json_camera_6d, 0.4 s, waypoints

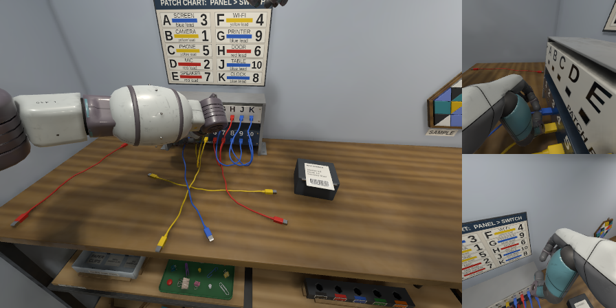R 74 -360 462, -38 48 79, 71 -39 58, 14, tips 24 34 133, 26 82 136, 9 54 93. L -177 -46 764, -2 39 92, 100 -1 2, 0, tips 24 -47 132, 28 -69 134, 8 -55 85. Base. Head -5 34. Camera 460, 0 -83 -56
{"right": {"position": [0.074, -0.360, 0.462], "rotation": [-0.592, -0.782, 0.196, 0.711, -0.393, 0.583], "gripper": 0.014, "thumb": [0.024, 0.034, 0.133], "index": [0.026, 0.082, 0.136], "middle": [0.009, 0.054, 0.093]}, "left": {"position": [-0.177, -0.046, 0.764], "rotation": [-0.018, -0.922, 0.387, 1.000, -0.009, 0.024], "gripper": 0.000, "thumb": [0.024, -0.047, 0.132], "index": [0.028, -0.069, 0.134], "middle": [0.008, -0.055, 0.085]}, "base": [0.000, 0.000, 0.000], "head": [-0.086, 0.592]}

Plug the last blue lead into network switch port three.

{"right": {"position": [0.074, -0.360, 0.461], "rotation": [-0.592, -0.782, 0.195, 0.712, -0.394, 0.581], "gripper": 0.013, "thumb": [0.024, 0.035, 0.133], "index": [0.025, 0.082, 0.135], "middle": [0.008, 0.055, 0.093]}, "left": {"position": [-0.179, -0.055, 0.721], "rotation": [-0.018, -0.921, 0.389, 1.000, -0.008, 0.028], "gripper": 0.019, "thumb": [0.024, -0.030, 0.133], "index": [0.025, -0.082, 0.135], "middle": [0.008, -0.054, 0.092]}, "base": [0.000, 0.000, 0.001], "head": [-0.085, 0.592]}
